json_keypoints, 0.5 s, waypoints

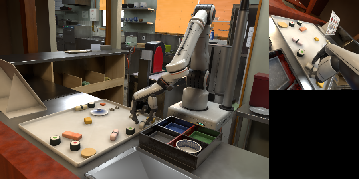R 502 -55 967, 0 -1 -100, 44 -90 1, 15, tips 21 40 177, 26 92 178, 5 62 106, -14 57 93, -30 56 84. Base. Camera 1295 524 1407, -75 -60 -28, -64 77 5
{"arm": {"points": [501.9, -53.7, 1086.7, 493.8, -38.8, 966.6, 509.5, -70.6, 966.8], "thumb": [21.1, 40.3, 176.7], "index": [25.9, 92.3, 178.2], "middle": [5.3, 61.7, 105.8], "ring": [-14.0, 57.4, 93.5], "little": [-30.4, 55.6, 84.3]}, "base": [0.0, 0.0, 0.000]}

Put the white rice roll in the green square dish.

{"arm": {"points": [501.8, -53.6, 1087.0, 497.2, -45.6, 966.9, 506.1, -63.6, 967.0], "thumb": [21.2, 48.3, 176.7], "index": [25.5, 88.6, 177.8], "middle": [4.2, 61.7, 105.9], "ring": [-14.1, 57.6, 93.5], "little": [-30.1, 56.1, 84.5]}}
